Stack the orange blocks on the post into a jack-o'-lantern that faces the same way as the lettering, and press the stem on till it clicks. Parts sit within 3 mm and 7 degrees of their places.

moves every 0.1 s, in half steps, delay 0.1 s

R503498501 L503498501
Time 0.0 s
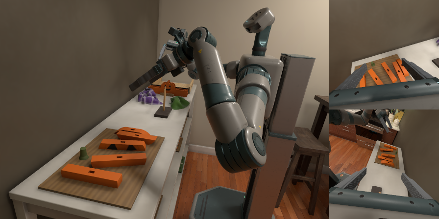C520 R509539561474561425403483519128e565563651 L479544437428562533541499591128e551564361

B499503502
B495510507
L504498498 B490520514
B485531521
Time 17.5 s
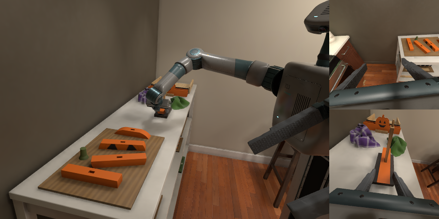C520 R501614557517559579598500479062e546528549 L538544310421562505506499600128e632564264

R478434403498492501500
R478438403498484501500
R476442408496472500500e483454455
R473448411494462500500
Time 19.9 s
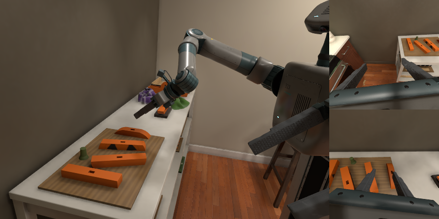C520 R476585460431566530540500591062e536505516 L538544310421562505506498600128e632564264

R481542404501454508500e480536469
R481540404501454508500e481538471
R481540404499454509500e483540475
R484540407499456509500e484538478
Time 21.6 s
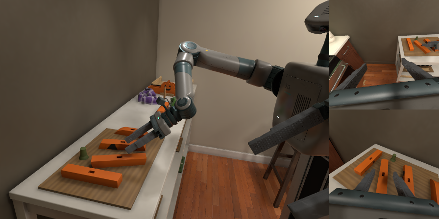C520 R467603422419557484481500598065e529519505 L538544310421562505506498600128e632564264

R467552494e490544481
R470552495e491544478
R474550496e492542482
R480544498
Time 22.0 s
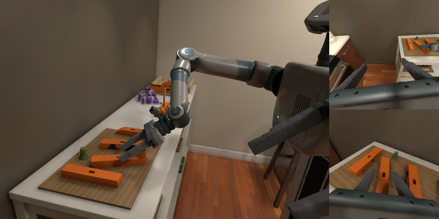C520 R462612420419557484481500598065e528526502 L538545310421562505506498600128e632564264

R482536499
R489524500
hold
hold
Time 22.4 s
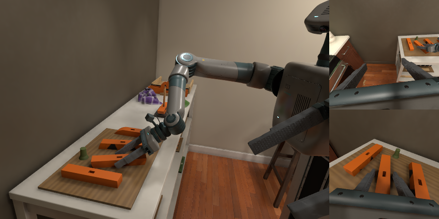C520 R459618420419557484481500598065e527532500 L538544310421562505506498600128e632563264

R503496501500500500464
hold
hold
hold
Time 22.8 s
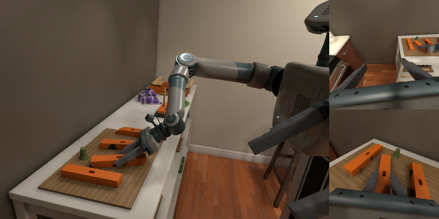C520 R459618420419557484481500598039e527532500 L538544310421562505506498600128e632564264

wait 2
R501472502
R502446504e504462505
R504418516498504501500e509440516
R511410532500508500500e512432519
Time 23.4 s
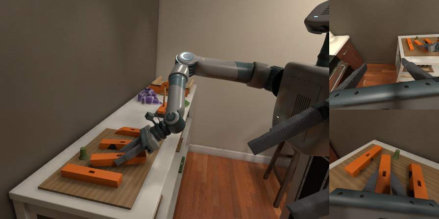C520 R458615420419557484481500598040e527530501 L538544310421562505506498600128e632564264

R518418564500522500500e514440529
R524436594500534500500e514450529
R530452618500544500500e514464533
R532460628500548500500e514468533
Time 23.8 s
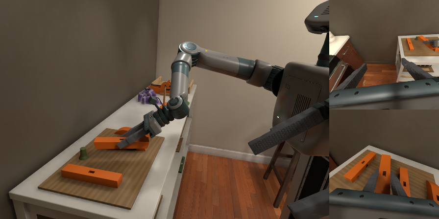C520 R461601429418557493491500600040e530519506 L538544310421562505506498600128e632564264

R536462630500548500500e515474535
R536462632500550500500e516474537
R537464634500550500500e517478541
R537462634502550499500e517480541
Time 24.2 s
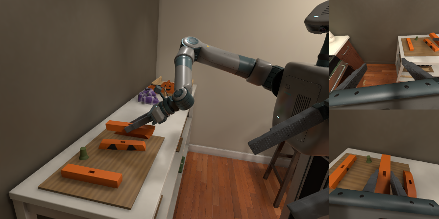C520 R466594450419557515519501598040e532513513 L538544310421562505506498600128e632564264

R539464633502548499500e519484544
R541462633502548499500e521482543
R541464633500550500500e522484547
R542464630500550500500e523482544
